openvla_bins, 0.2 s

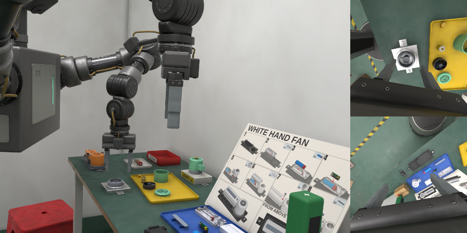R -7 1 627, -6 99 13, -7 -14 99, 110. L -198 180 1139, -6 99 13, 100 5 7, 65. Camera 414, 6 -99 -13

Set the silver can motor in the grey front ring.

128 128 128 128 128 128 255 143 120 137 126 158 132 64
